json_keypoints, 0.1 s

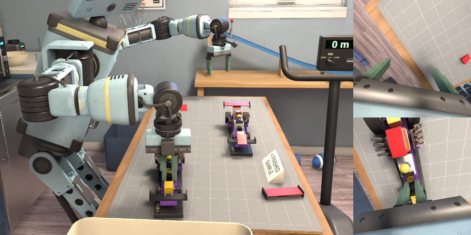R 345 -608 66, 0 0 -100, 100 -5 0, 14. L 604 261 143, 0 0 -100, -80 -59 0, 110. Base. Camera 334 -1452 528, 4 94 -34, 100 -4 -1
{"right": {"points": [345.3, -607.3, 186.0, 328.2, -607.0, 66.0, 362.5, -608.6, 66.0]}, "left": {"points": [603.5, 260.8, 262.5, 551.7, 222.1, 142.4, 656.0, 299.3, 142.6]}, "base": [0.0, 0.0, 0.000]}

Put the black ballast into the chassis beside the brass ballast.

{"right": {"points": [345.3, -607.5, 184.8, 320.6, -606.6, 64.8, 369.9, -609.0, 64.8]}, "left": {"points": [603.7, 260.6, 262.3, 551.8, 221.9, 142.2, 656.1, 299.1, 142.4]}}
